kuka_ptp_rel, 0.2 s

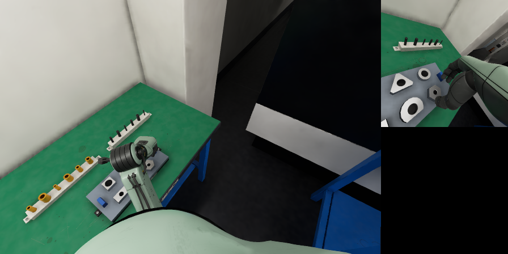R joints -6 4 134 -21 -104 24, 520 -11 104, 0 0 -100, 87 -49 1, 55, tips 19 19 148, 31 93 150, 8 93 150, -13 48 78. Torso joints 617. Base. Camera 100 -31 772, 58 -26 -77, -41 -91 0

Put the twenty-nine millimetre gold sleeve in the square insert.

PTP_REL {A1 -0.06, A2 0.09, A3 0.10, A4 -0.05, A5 -0.20, A6 -0.04}
GRIP(54.8)
